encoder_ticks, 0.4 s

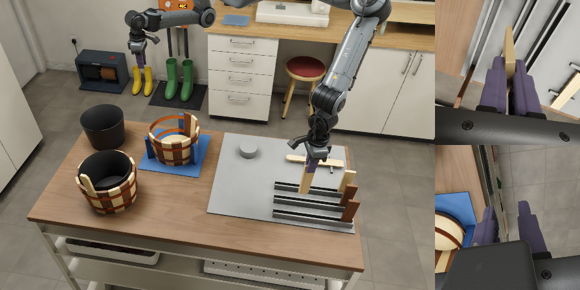R joints -18 -1 3 124 0 -106 43, 320 -260 280, 0 0 -100, -72 -70 0, 25. L joints 62 97 -109 93 -43 1 -131, 212 641 254, 0 0 -100, -59 -81 -1, 10. Torso joints 756. Base. Camera 996 1061 1155, -47 -55 -69, -76 65 1
1844,2039,2077,3463,2048,837,2539,25,2759,3157,802,3103,1560,2062,562,10,756,0,0,2048

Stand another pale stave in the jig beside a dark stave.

1844,2039,2077,3463,2048,838,2539,25,2768,3133,853,3265,1489,1945,829,8,756,0,0,2048
